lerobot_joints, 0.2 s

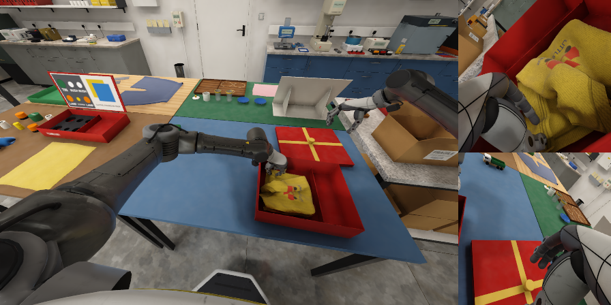R joints 62 63 -45 76 99 -68 -31, 748 -386 223, 0 0 -100, 62 79 0, 64, tips 12 11 134, 25 91 135, 6 91 135, -12 92 131. L joints 70 22 -81 88 75 -42 -15, 603 -138 24, 10 0 -100, 4 100 0, 6, tips 16 -35 133, 17 -66 134, 7 -47 74, -11 -44 65. Torso joints 747. Base. Head 9 46. Camera 137 9 627, 69 10 -72, 15 -99 0
{"right_j1.pos": 61.6, "right_j2.pos": 63.2, "right_j3.pos": -44.9, "right_j4.pos": 76.0, "right_j5.pos": 99.4, "right_j6.pos": -68.5, "right_j7.pos": -31.2, "right_grip.pos": 62, "right_thumb_x.pos": 12.0, "right_thumb_y.pos": 10.6, "right_thumb_z.pos": 134.0, "right_index_x.pos": 25.0, "right_index_y.pos": 90.9, "right_index_z.pos": 135.3, "right_middle_x.pos": 6.5, "right_middle_y.pos": 90.6, "right_middle_z.pos": 135.0, "right_ring_x.pos": -11.6, "right_ring_y.pos": 91.5, "right_ring_z.pos": 131.3, "left_j1.pos": 69.6, "left_j2.pos": 22.0, "left_j3.pos": -80.7, "left_j4.pos": 88.4, "left_j5.pos": 75.4, "left_j6.pos": -42.1, "left_j7.pos": -15.1, "left_grip.pos": 5, "left_thumb_x.pos": 16.1, "left_thumb_y.pos": -35.0, "left_thumb_z.pos": 133.2, "left_index_x.pos": 17.0, "left_index_y.pos": -66.3, "left_index_z.pos": 134.0, "left_middle_x.pos": 7.2, "left_middle_y.pos": -47.3, "left_middle_z.pos": 73.6, "left_ring_x.pos": -10.5, "left_ring_y.pos": -43.7, "left_ring_z.pos": 65.0, "t1.pos": 747.1, "forward.pos": 0.0, "left.pos": 0.0, "turn_left.pos": 0.0, "pan.pos": 8.5, "tilt.pos": 45.8}

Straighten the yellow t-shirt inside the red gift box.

{"right_j1.pos": 61.6, "right_j2.pos": 63.2, "right_j3.pos": -44.9, "right_j4.pos": 76.0, "right_j5.pos": 99.4, "right_j6.pos": -68.5, "right_j7.pos": -31.3, "right_grip.pos": 62, "right_thumb_x.pos": 12.5, "right_thumb_y.pos": 10.3, "right_thumb_z.pos": 134.0, "right_index_x.pos": 25.0, "right_index_y.pos": 91.1, "right_index_z.pos": 135.3, "right_middle_x.pos": 6.4, "right_middle_y.pos": 90.1, "right_middle_z.pos": 135.0, "right_ring_x.pos": -11.5, "right_ring_y.pos": 92.1, "right_ring_z.pos": 131.2, "left_j1.pos": 69.4, "left_j2.pos": 21.8, "left_j3.pos": -80.8, "left_j4.pos": 88.1, "left_j5.pos": 75.4, "left_j6.pos": -41.9, "left_j7.pos": -15.3, "left_grip.pos": 8, "left_thumb_x.pos": 15.6, "left_thumb_y.pos": -33.6, "left_thumb_z.pos": 133.2, "left_index_x.pos": 16.4, "left_index_y.pos": -67.9, "left_index_z.pos": 134.4, "left_middle_x.pos": 6.7, "left_middle_y.pos": -47.3, "left_middle_z.pos": 74.7, "left_ring_x.pos": -10.5, "left_ring_y.pos": -44.3, "left_ring_z.pos": 66.1, "t1.pos": 747.1, "forward.pos": 0.0, "left.pos": 0.0, "turn_left.pos": 0.0, "pan.pos": 8.5, "tilt.pos": 45.8}
